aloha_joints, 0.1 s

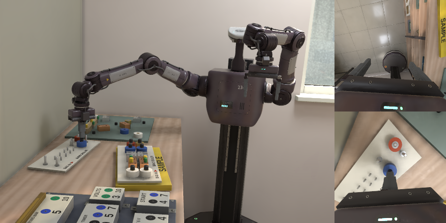R joints -56 145 -30 48 23 68 -78, 537 -629 69, 0 0 -100, -82 57 1, 0. L joints 157 5 -143 76 -84 72 130, 493 137 319, 0 0 -100, 0 -100 0, 110. Torso joints 612. Base. Camera 1984 175 560, -94 -26 -22, -28 96 5
[2.736, 0.093, -2.488, 1.325, -1.464, 1.255, 2.272, 1.00, -0.984, 2.539, -0.524, 0.845, 0.393, 1.179, -1.363, 0.00, 0.612, 0.000, 0.000, 0.000]

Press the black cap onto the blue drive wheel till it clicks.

[2.733, 0.085, -2.492, 1.318, -1.464, 1.260, 2.270, 1.00, -1.017, 2.529, -0.509, 0.834, 0.392, 1.162, -1.364, 0.00, 0.612, 0.000, 0.000, 0.000]
